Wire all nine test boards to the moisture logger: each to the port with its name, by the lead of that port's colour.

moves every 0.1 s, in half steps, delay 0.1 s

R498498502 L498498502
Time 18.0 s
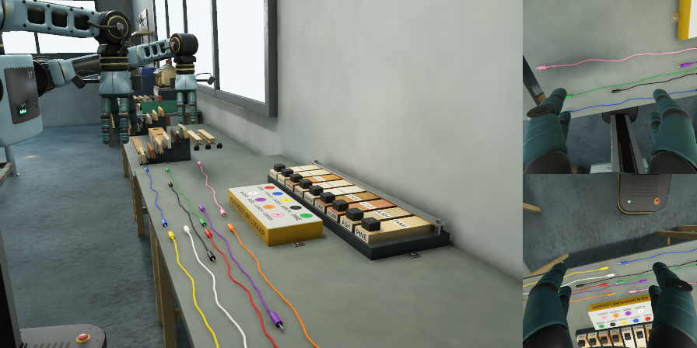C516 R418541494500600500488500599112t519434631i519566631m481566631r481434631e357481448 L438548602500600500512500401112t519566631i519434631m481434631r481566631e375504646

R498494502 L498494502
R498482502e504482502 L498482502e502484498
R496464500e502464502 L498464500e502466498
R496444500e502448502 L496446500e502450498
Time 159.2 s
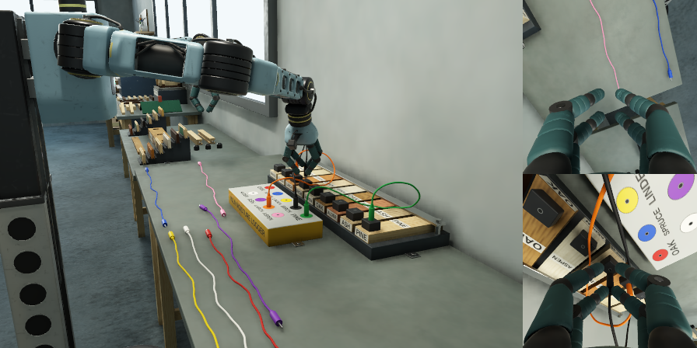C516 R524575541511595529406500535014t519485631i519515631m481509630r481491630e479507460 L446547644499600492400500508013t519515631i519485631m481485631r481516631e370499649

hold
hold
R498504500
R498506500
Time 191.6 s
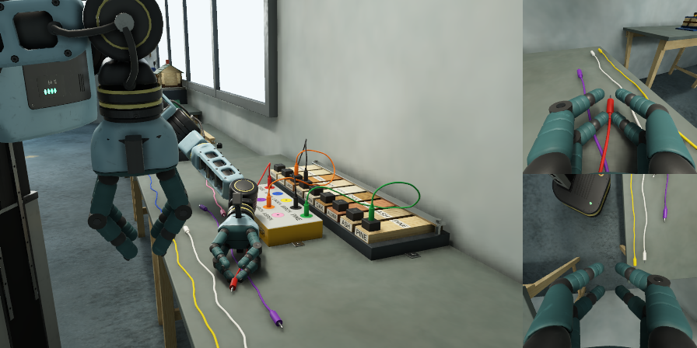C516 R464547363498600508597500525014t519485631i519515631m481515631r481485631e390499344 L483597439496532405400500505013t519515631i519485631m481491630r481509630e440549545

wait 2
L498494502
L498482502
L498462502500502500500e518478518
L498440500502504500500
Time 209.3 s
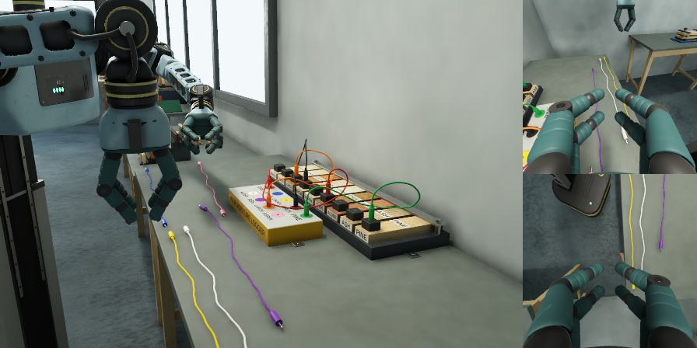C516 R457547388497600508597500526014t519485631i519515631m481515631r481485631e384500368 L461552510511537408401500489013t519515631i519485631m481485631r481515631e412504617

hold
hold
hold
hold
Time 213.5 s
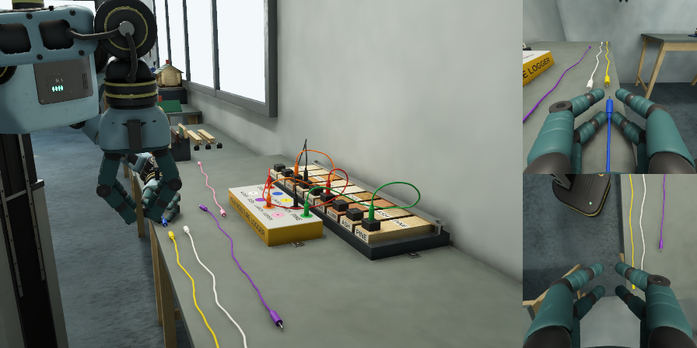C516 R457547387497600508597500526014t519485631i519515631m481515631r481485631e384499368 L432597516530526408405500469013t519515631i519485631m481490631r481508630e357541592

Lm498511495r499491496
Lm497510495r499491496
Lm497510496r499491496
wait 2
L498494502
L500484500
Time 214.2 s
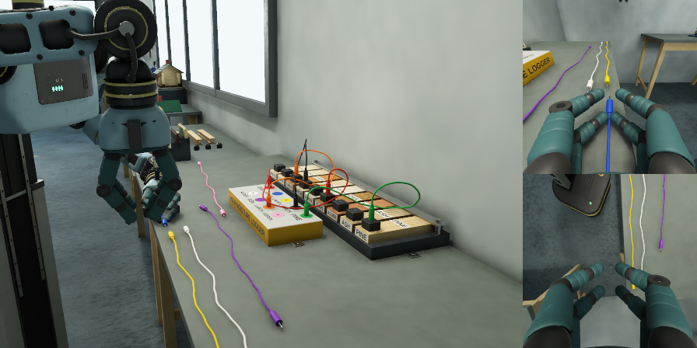C516 R457547387497600508597500526014t519485631i519515631m481515631r481485631e384499368 L432597516530526408405500469013t519515631i519485631m481490631r481508630e357541592

L510468499
L524452496
L553440491506500503500
L582430486514500505500e586490564
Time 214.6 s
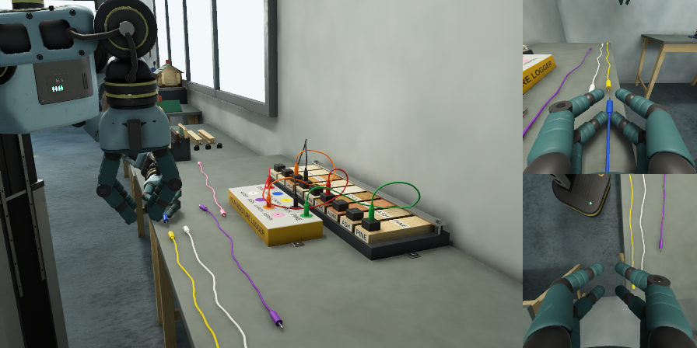C516 R457547387497600508597500526014t519485631i519515631m481515631r481485631e384499368 L434593515530526408405500469013t519515631i519485631m481490631r481508630e358540594

L610422480522500506500e637480585
L625412478527500509500e678462589
L624394480535500511500e694442575
L616380487543498514500e679446543
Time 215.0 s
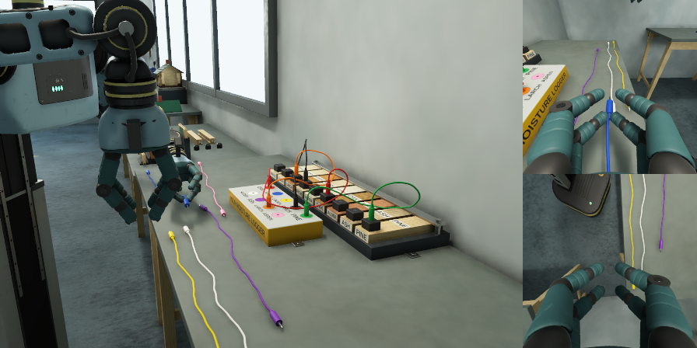C516 R457547388498600508597500526014t519485631i519515631m481515631r481485631e384499368 L450581512528537412405500470013t519515631i519485631m481490631r481508630e378537606

L603376498555496517500
L593382511561494518500
L580402526565494518500
L565422534564494520500
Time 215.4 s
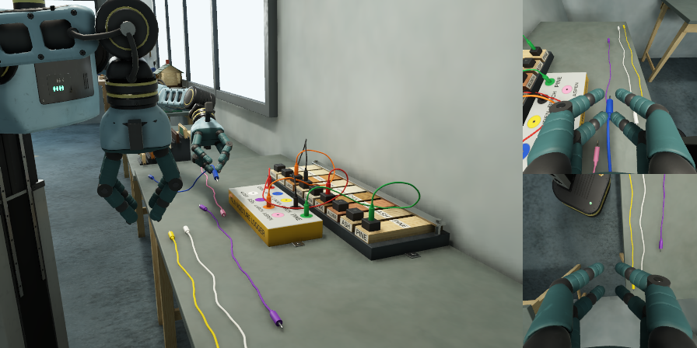C516 R457547388497600508597500526014t519485631i519515631m481515631r481485631e384499368 L469562511522564427405499470013t519515631i519485631m481490631r481508630e407530610

L538446542566496520500
L518466546566498522500
L514484547566498522500
L528498547566500524500e593472434
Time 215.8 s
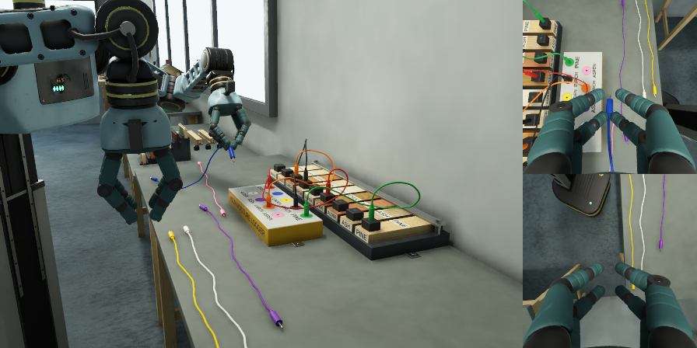C516 R457547388497600508597500526014t519485631i519515631m481515631r481485631e384499368 L478552518515589457405500467013t519515631i519485631m481490631r481508630e428529601

L564510542566500524500e599450427
L601520540566500524500e604426415
L629538536564500522500e600414403
L635554535560500522500e589416386
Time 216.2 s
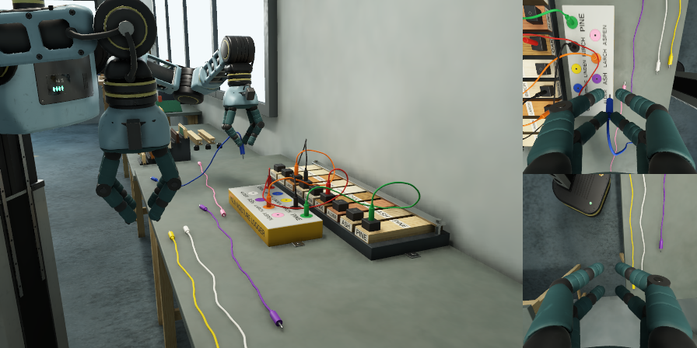C516 R457547388498600508597500526014t519485631i519515631m481515631r481485631e383499368 L487553526501600494406499467013t519515631i519485631m481490631r481508630e444522589

L608576530551500517500e564442392
L572588525539500510500e539478407
L535588513
L513578507510502499500
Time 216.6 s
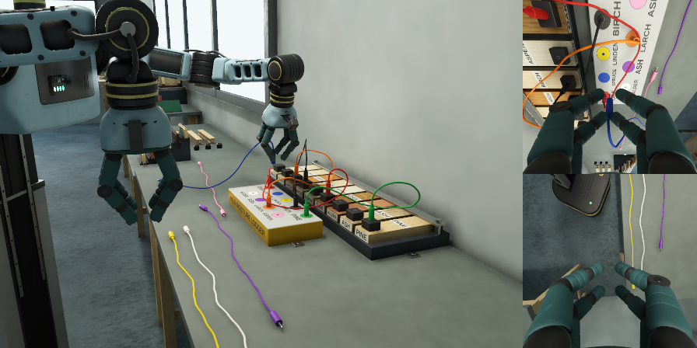C516 R457547387497600508597500526014t519485631i519515631m481515631r481485631e383499368 L506565532489596526406499466013t519515631i519485631m481490631r481508630e457511571

L502560502
L498542502
L498524500
L498514500498500500500
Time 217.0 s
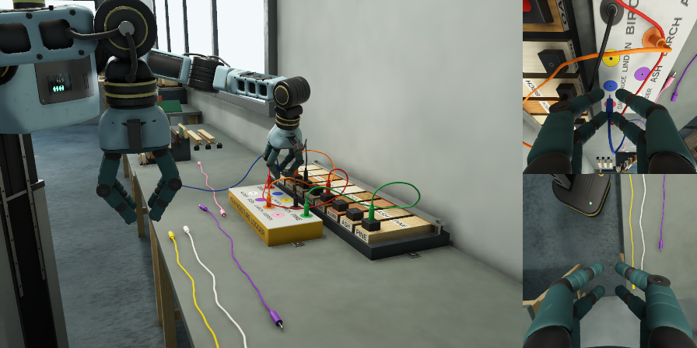C516 R457547387497600508597500526014t519485631i519515631m481515631r481485631e383498368 L508576533489595531406500466013t519515631i519485631m481490631r481508630e457515567

L496508500
hold
hold
L498500502
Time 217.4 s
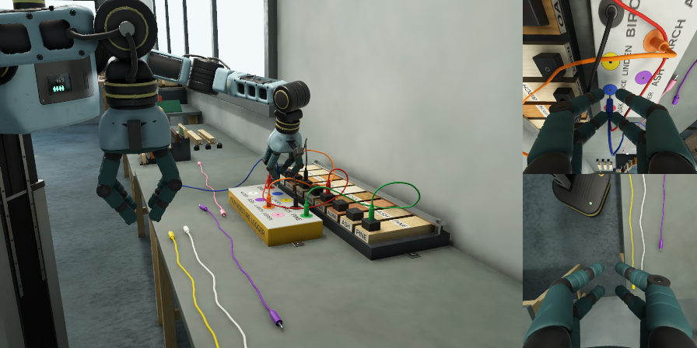C516 R457547387497600509597500526014t519485631i519515631m481515631r481485631e383499368 L508578532489595530406500466013t519515631i519485631m481490631r481508630e457516566

hold
hold
L498508504
L497516506
L497520506
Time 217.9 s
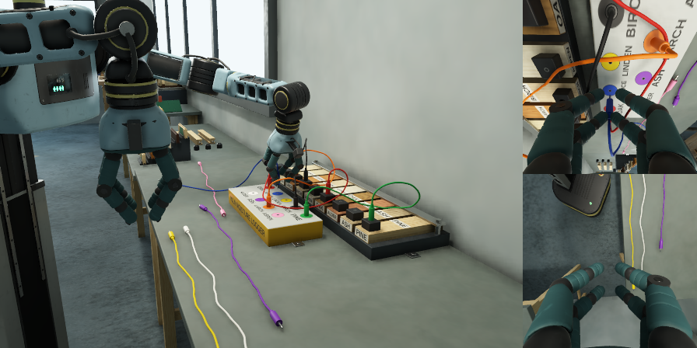C516 R457547387497600509597500526014t519485631i519515631m481515631r481485631e383499368 L508578532489595530406500466013t519515631i519485631m481490631r481508630e457516566

L498514504
L498510502
L498510502
L498510502
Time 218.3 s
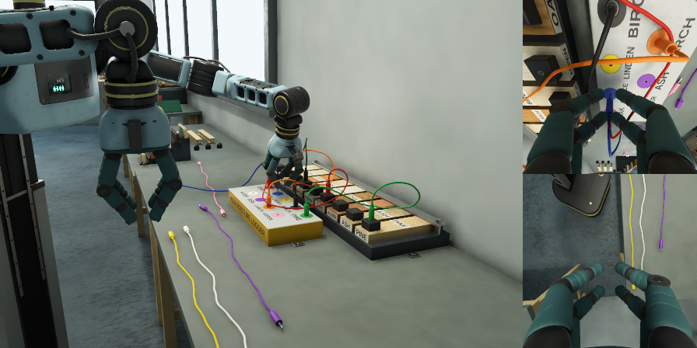C516 R457547387497600508597500526014t519485631i519515631m481515631r481485631e383499368 L508581533489595530406500466013t519515631i519485631m481490631r481508630e456517566

L498508502
hold
hold
hold
hold
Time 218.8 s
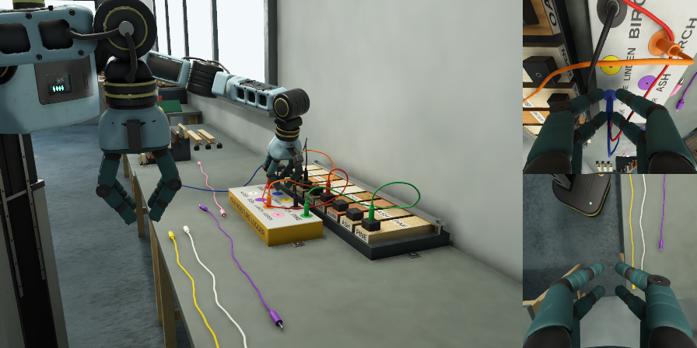C516 R457547387497600509597500526014t519485631i519515631m481515631r481485631e383498368 L508582533489595530406500466013t519515631i519485631m481490631r481508630e456518566

L496506500
L494508497
L494514497
L496518500
L498520502
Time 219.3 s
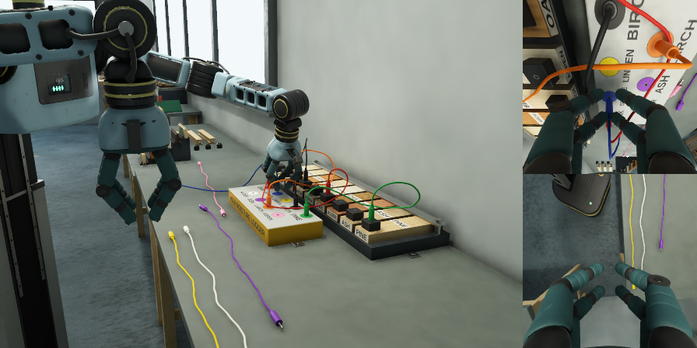C516 R457547387498600509597500526014t519485631i519515631m481515631r481485631e383498368 L508583532489595530406500466013t519515631i519485631m481490631r481508630e456518565

L498520502
L498524504
L498526504m500509497
L497530506m500509497
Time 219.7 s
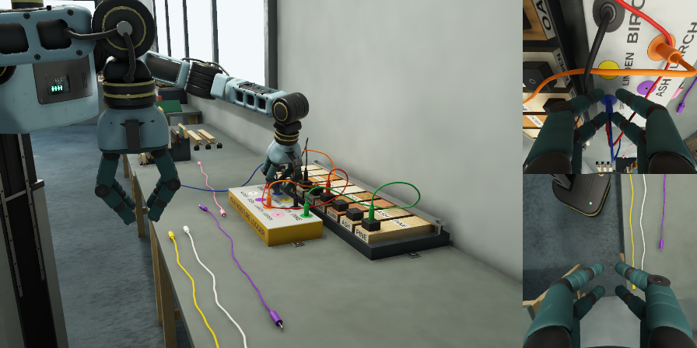C516 R457547387498600509597500526014t519485631i519515631m481515631r481485631e383498368 L508584532489595531406501466013t519515631i519485631m481491630r481509630e456519564

L497532506
L498528504
L498524504
L498518504
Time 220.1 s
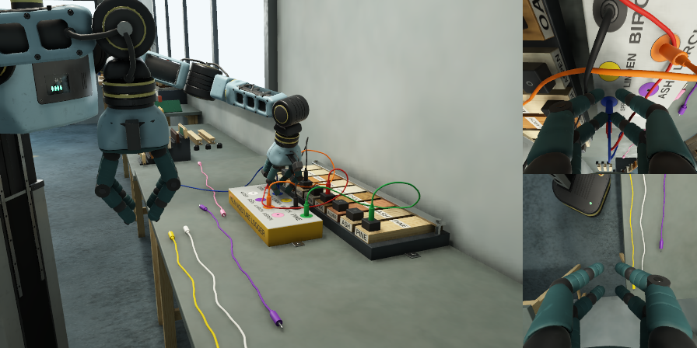C516 R457547387498600509597500526014t519485631i519515631m481515631r481485631e384499368 L508586532489594532406501466013t519515631i519485631m481490629r481508629e456519563

L498508504
L498500504
L498494504
L496492504
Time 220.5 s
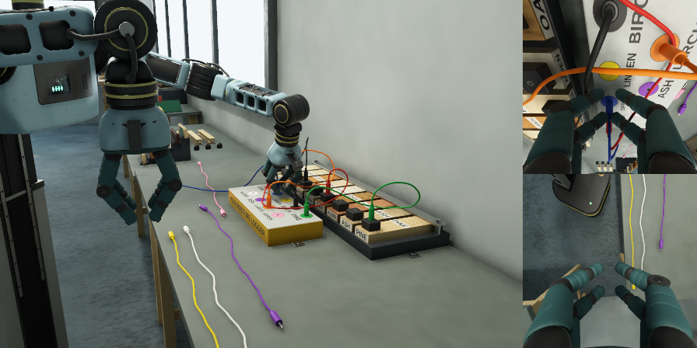C516 R457547387497600509597500526014t519485631i519515631m481515631r481485631e384499368 L508585532489594531406500466013t519515631i519485631m481491630r481509630e456519564

L496492502
Lr500490496
hold
hold
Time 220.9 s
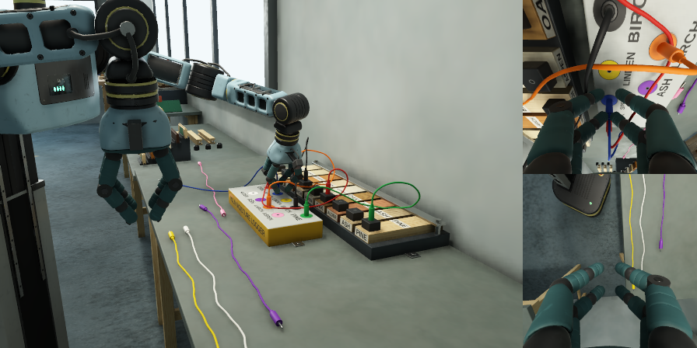C516 R457547387497600508597500526014t519485631i519515631m481515631r481485631e383499368 L508585532489595530406500466013t519515631i519485631m481490631r481508630e456519565

Lm500494500r500508501
L498494502m500493500r500509501
L498486502m500493500r500510501
R497498506 L498472502m500496500r500505501
R498498524506500503500 L498446502m500499500r500501500
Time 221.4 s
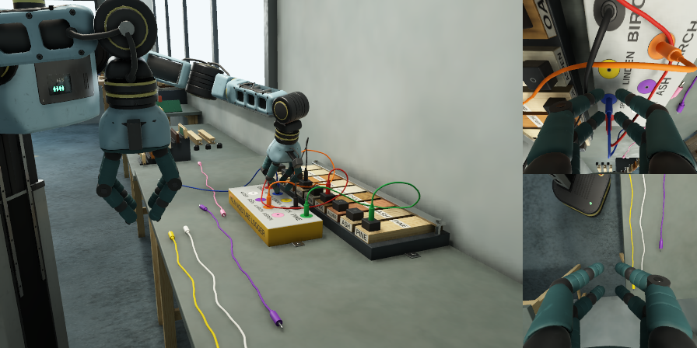C516 R457547387497600508597500526014t519485631i519515631m481515631r481485631e383498368 L508584532489595530406500466013t519515631i519485631m481485631r481515631e456519565

R497498550514500503500 L498420502500502500500m500501500r500498500e507464513
R494496582524502506500 L496402504496510500500
R494494608533502509500 L491392505492520497500
R492492630545502512500 L487386511486534497500
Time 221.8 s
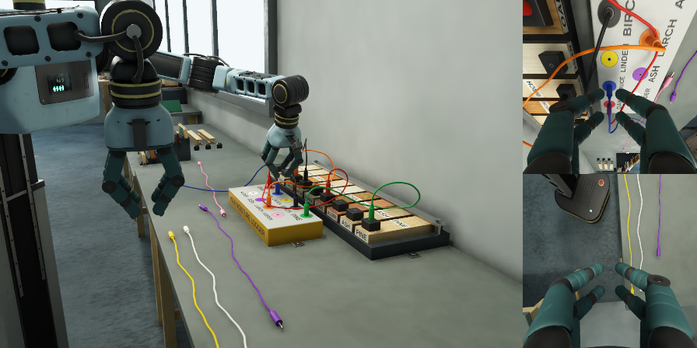C516 R457547394496599515597500526014t519485631i519515631m481515631r481485631e385499368 L508572532490595530405500468013t519515631i519485631m481484631r481516631e457514568

R492492644553502513500 L482386520480546496500
R492492650559502514500 L474396538478554498500
R494494650561502514500 L467410553476556500500
R494496650563502516500 L459432570476556504500
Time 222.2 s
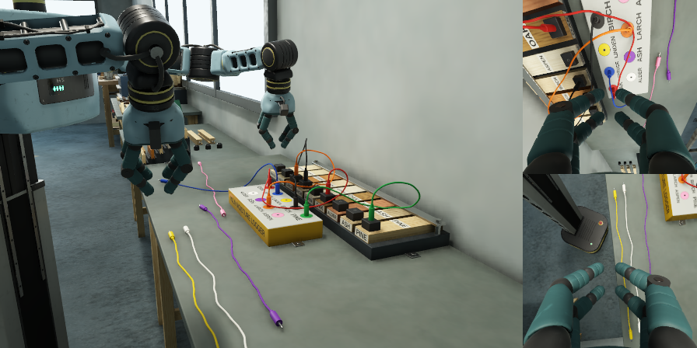C516 R456546418489590541597500525014t519485631i519515631m481515631r481485631e390501369 L505553534499598521400501491013t519515631i519485631m481485631r481515631e454507579

R492498650565504516500 L456450582475556506500
R492502650565504516500 L455470592477556506500
R492508650563504514500 L453486598477556508500
R493516642555504511500 L452500600479554508500
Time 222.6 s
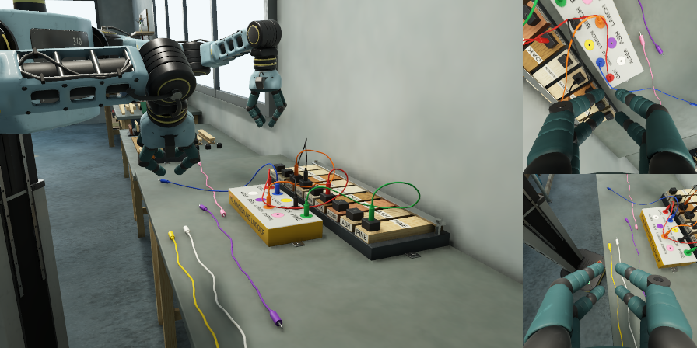C516 R455545444482568571597501523014t519485631i519515631m481515631r481485631e395508372 L499543547502600507403500524013t519515631i519485631m481485631r481515631e444504596

R494524626547504510500 L455510594481548510500
R495532596537504508500e527550529 L465520577485538509500
R496536566528502505500 L475526556489528507500
R497528534 L485522531493518505500
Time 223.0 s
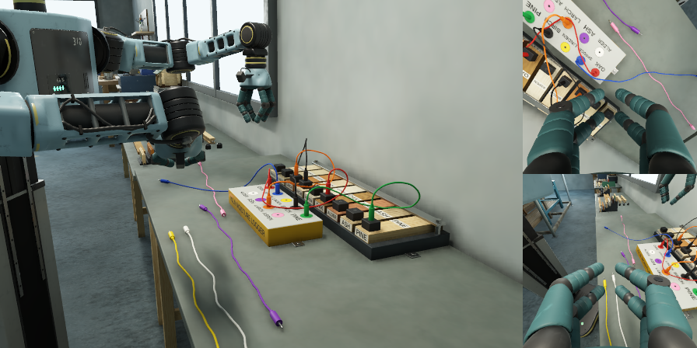C516 R454548467480544587597501522014t519485631i519515631m481515631r481485631e401517377 L491544563498600495414501551013t519515631i519485631m481485631r481515631e431503608

hold
hold
hold
hold
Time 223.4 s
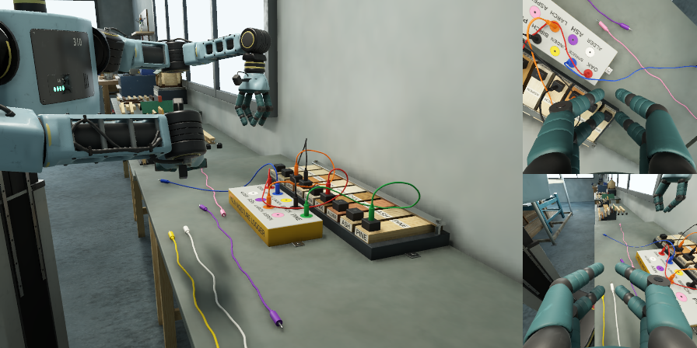C516 R454551471480538590598500522014t519485631i519515631m481515631r481485631e402520379 L490547567495600492418500558013t519515631i519485631m481485631r481515631e428503610

hold
hold
R498500498
hold
hold
R496500498
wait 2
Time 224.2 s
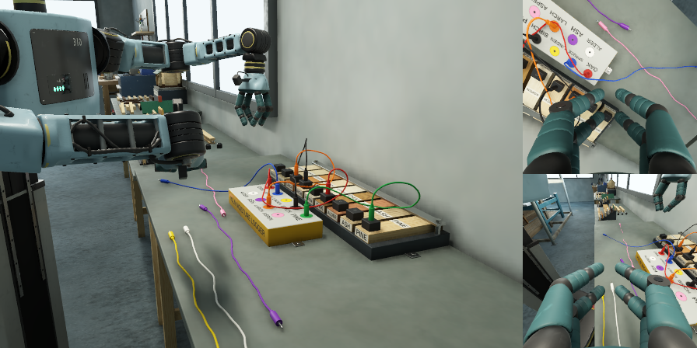C516 R454551471480538590598500522014t519485631i519515631m481515631r481485631e402520379 L490547567495600492418500558013t519515631i519485631m481485631r481515631e428503610

hold
B500501503
B501504511
B503508522
B505512534
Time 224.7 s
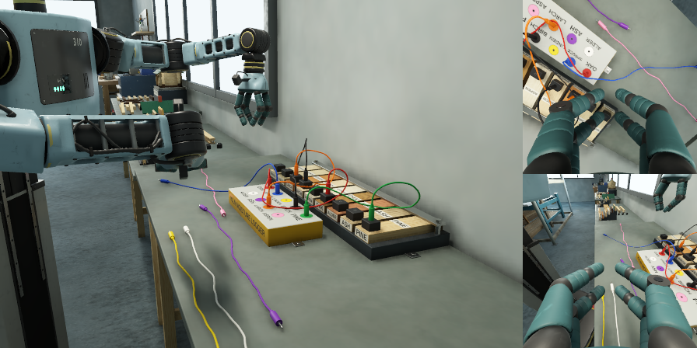C516 R454551472479538590597500523014t519485631i519515631m481515631r481485631e404520380 L489547568495600493418500557013t519515631i519485631m481485631r481515631e426503612

B506516545
B507520555
B508523563
B509525570
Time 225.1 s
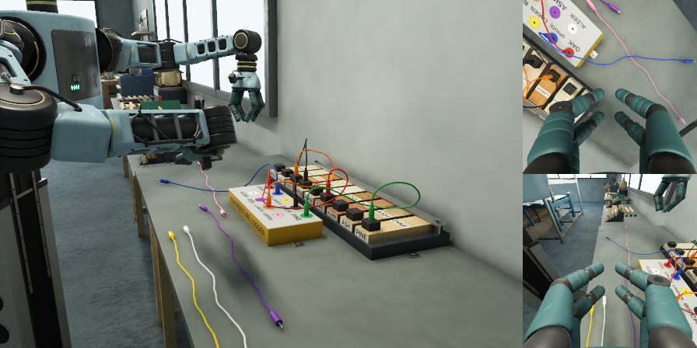C516 R460552489468538587594500535014t519485631i519515631m481515631r481485631e421520391 L483547589496600492411500546013t519515631i519485631m481485631r481515631e415503625

B509527575
B509529578
B509529580
B509528579
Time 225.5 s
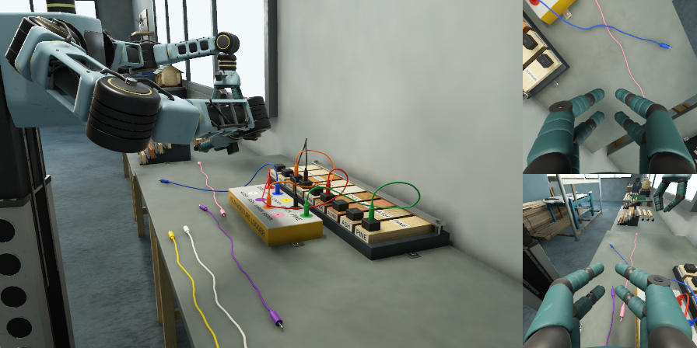C516 R465552521450538578584500554014t519485631i519515631m481515631r481485631e448520417 L465547624498600491403500526013t519515631i519485631m481485631r481515631e391503643

B509527576
B509526572
L498498496502500500500 B508524566
B507521558
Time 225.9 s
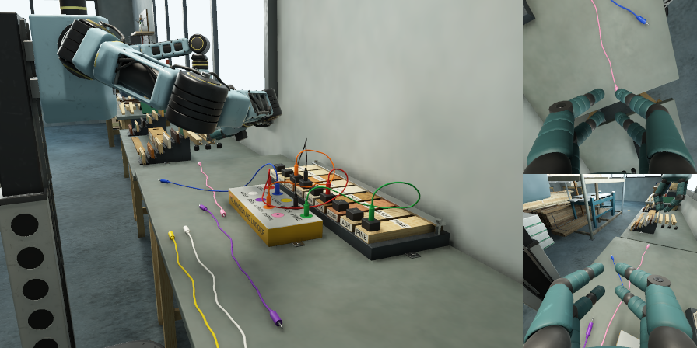C516 R462551555433538564569500572014t519485631i519515631m481515631r481485631e469520449 L439547655500600491400500503013t519515631i519485631m481485631r481515631e363503657

B506518549
L499496494 B505514538
B504509527
B502505515
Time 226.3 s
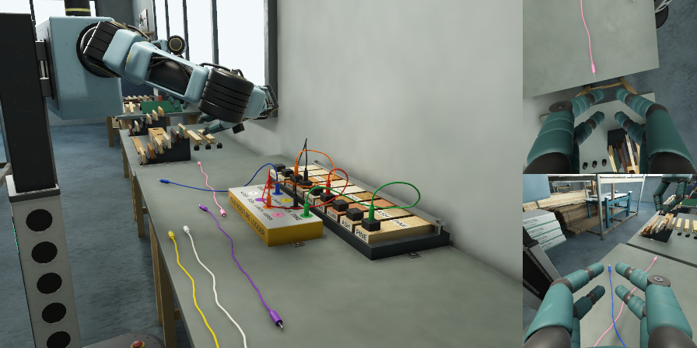C516 R456551576425538553558500582014t519485631i519515631m481515631r481485631e479520472 L418547672501600491401500488013t519515631i519485631m481485631r481515631e343503662

hold
hold
hold
hold
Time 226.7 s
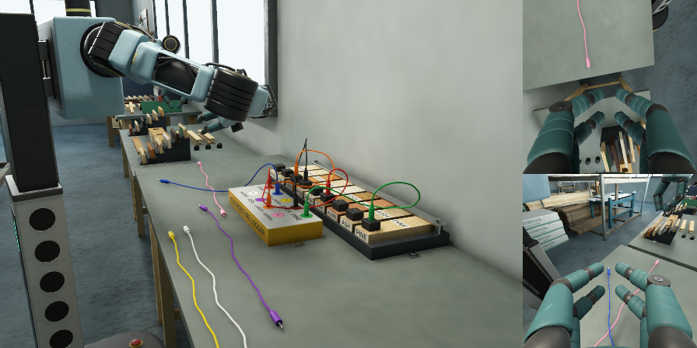C516 R455552579423538552556500583014t519485631i519515631m481515631r481485631e480520477 L414547673501600491401500486013t519515631i519485631m481485631r481515631e339503662

hold
R481500510
R460500522502500502500
R430500540
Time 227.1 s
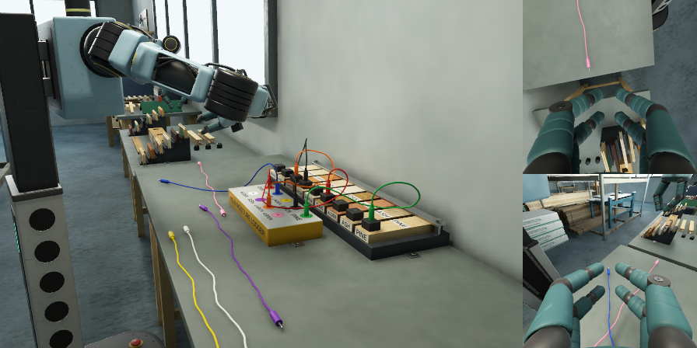C516 R454552580423538552556500583014t519485631i519515631m481515631r481485631e481521477 L414547674501600491401500486013t519515631i519485631m481485631r481515631e339503662

R411500552504498504500
R393502564505498507500
R385510569505498509500e497532570
R385532567505500509500
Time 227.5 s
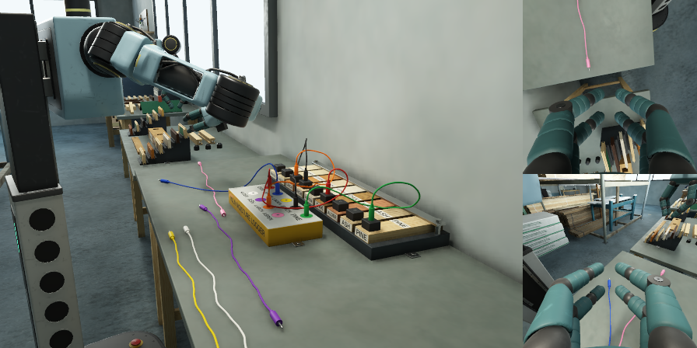C516 R441552588422535551555500584014t519485631i519515631m481515631r481485631e481525484 L414547674501600491401500486013t519515631i519485631m481485631r481515631e339503662

R396558560505500509500
R417592546505500507500
R443616533505500507500
R466624517506500505500e453568532
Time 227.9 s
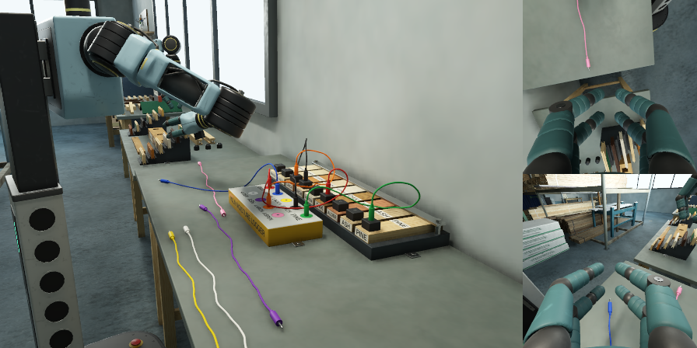C516 R423560600419529551554500584014t519485631i519515631m481515631r481485631e478533496 L414547674501600491401500486013t519515631i519485631m481485631r481515631e339502662

R481618506504500504500e456556524
R492598501
R496578498
R498554498
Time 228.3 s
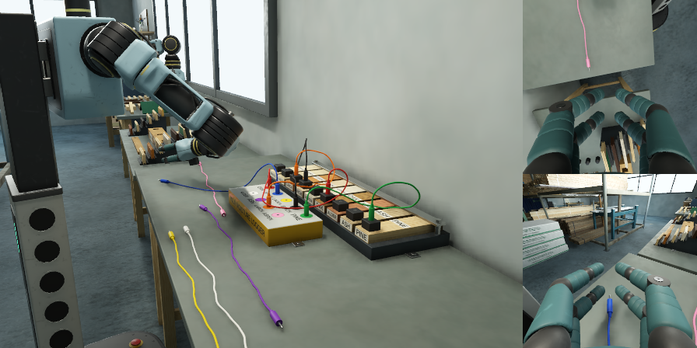C516 R418580602418525552553500585014t519485631i519515631m481515631r481485631e470544501 L414547674501600491401500486013t519515631i519485631m481485631r481515631e339503662

R500536496
R500520498
R500512498
hold
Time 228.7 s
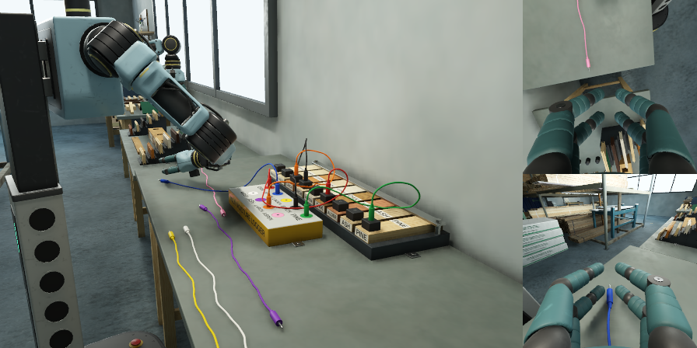C516 R418588602418526552554500584014t519485631i519515631m481515631r481485631e466547502 L414547674501600491401500486013t519515631i519485631m481485631r481515631e339503662

hold
hold
hold
R500500496
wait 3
R500504498
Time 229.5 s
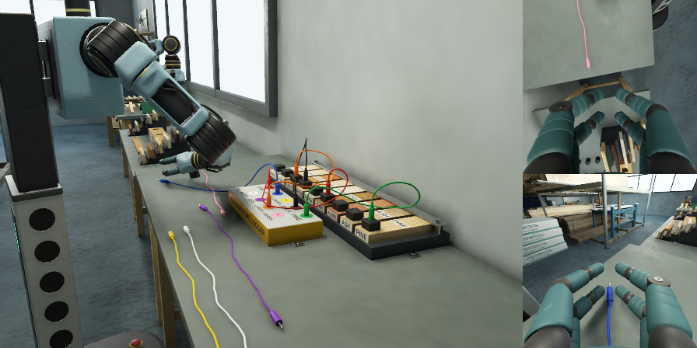C516 R418589602419526552554500584014t519485631i519515631m481515631r481485631e466547502 L414547674501600491401500486013t519515631i519485631m481485631r481515631e339503662

R500510498
R500522498500498500500
R498530498
R498534496
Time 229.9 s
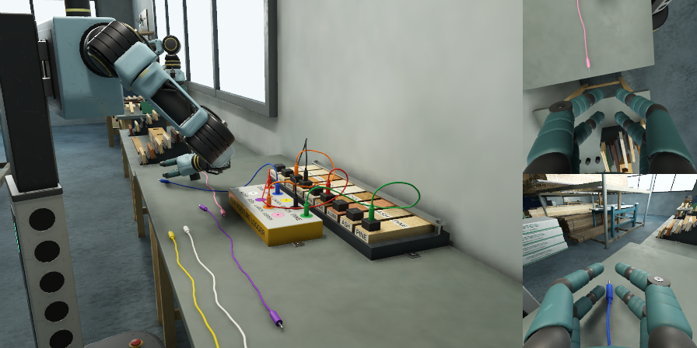C516 R419591602418526551553500585014t519485631i519515631m481515631r481485631e465548503 L414547674501600491401500486013t519515631i519485631m481485631r481515631e339503662

R498532496
R500524496
R500516498
R500510498
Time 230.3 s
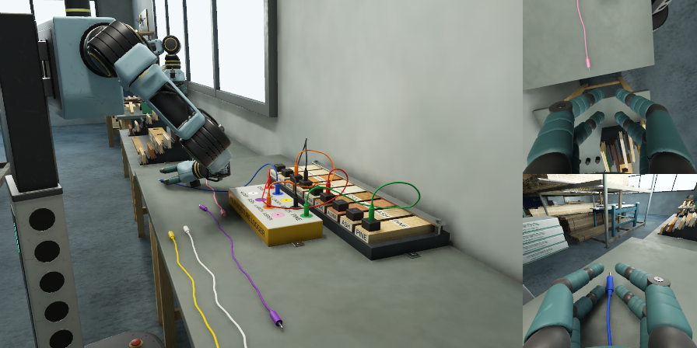C516 R418597602418526551553500585014t519485631i519515631m481515631r481485631e463550504 L414547674501600491401500486013t519515631i519485631m481485631r481515631e339503662

hold
hold
R500502498
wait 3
Rm500483494r500517494
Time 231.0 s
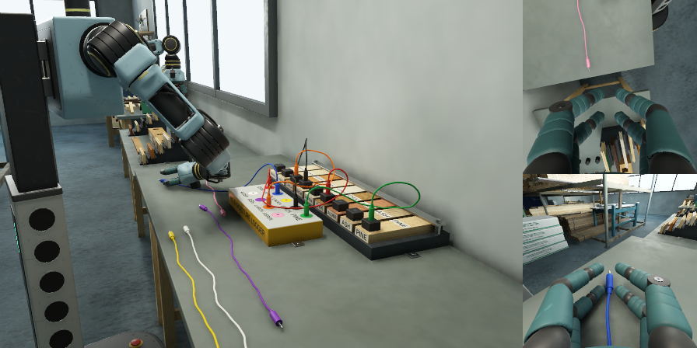C516 R418597602418526551553500585014t519485631i519515631m481515631r481485631e462550505 L414547674501600491401500486013t519515631i519485631m481485631r481515631e339503662

Rm500482493r500518493
Rm500483494r500515495
Rm498490497r499509497
Rm498491497r499509497
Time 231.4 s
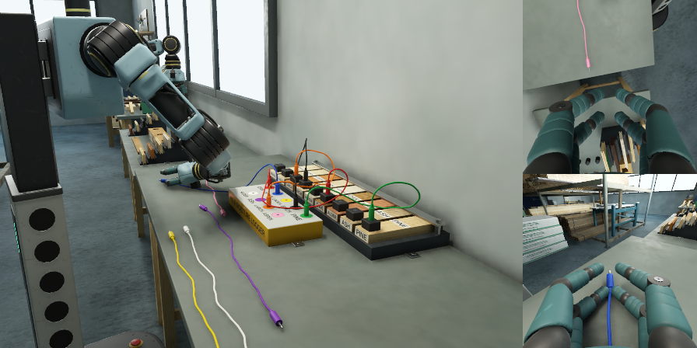C516 R419598602418526551553500585014t519485631i519515631m481509630r481492630e462550505 L414547674501600491401500486013t519515631i519485631m481485631r481515631e339503662

R498500496500498500500m497491497r499509497
hold
R498502498
hold
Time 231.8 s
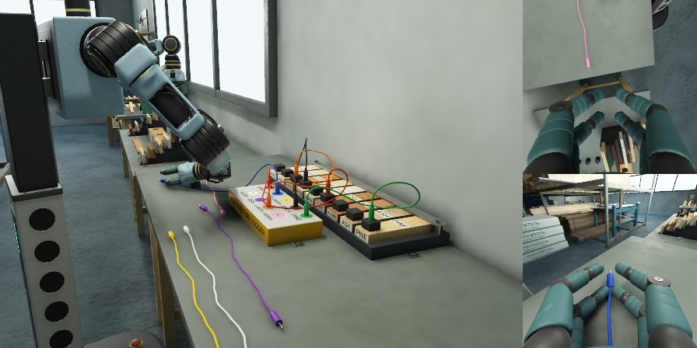C516 R419597602418526551552500585014t519485631i519515631m481510631r481492630e462550505 L414547674501600491401500486013t519515631i519485631m481485631r481515631e339503662

hold
hold
R498494498
R498482498
R498462498
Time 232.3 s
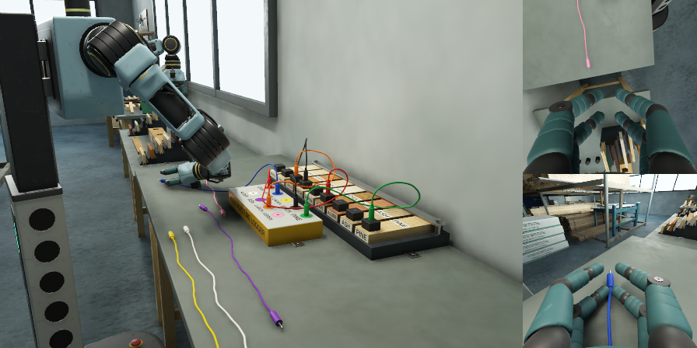C516 R419597602418526550552500585014t519485631i519515631m481510631r481492630e462550505 L414547674501600491401500486013t519515631i519485631m481485631r481515631e339503662

R500440498498496496500e533472493
R500412500495484487500e551448511
R500390500490470479500e565422534
R506374503487460471500e567402557
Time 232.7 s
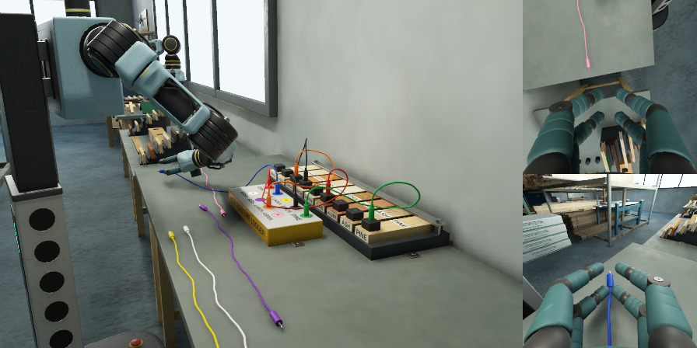C516 R419586602417530546548500588014t519485631i519515631m481510631r481492630e467546504 L414547674501600491401500486013t519515631i519485631m481485631r481515631e339503662

R512370501485452464500
R524372498488448459500
R535380495490446457500
R545392490494446455500
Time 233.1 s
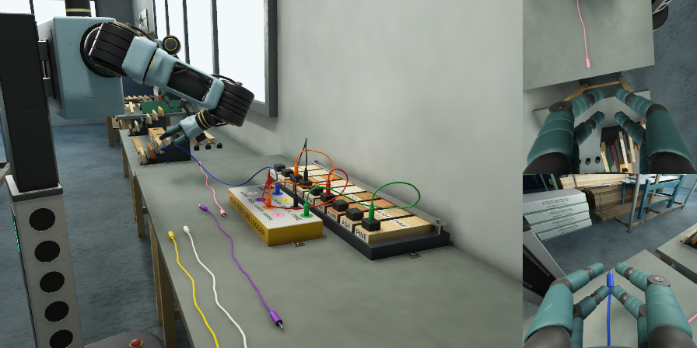C516 R421565602416551520523499597014t519485631i519515631m481510631r481492630e478529514 L414547674501600491401500486013t519515631i519485631m481485631r481515631e339503662

R555402489496446455500e506394569
R566416486500446456500
R576428485502446456500
R582444484506446456500
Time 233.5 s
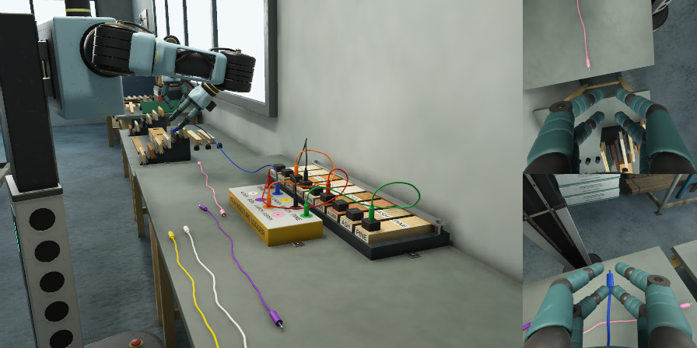C516 R431550600430572495492499600014t519485631i519515631m481510631r481492630e480511526 L414547674501600491401500486013t519515631i519485631m481485631r481515631e339503662

R588456480510446457500
R592468479514446459500
R597478477516446459500
R601488475520446460500
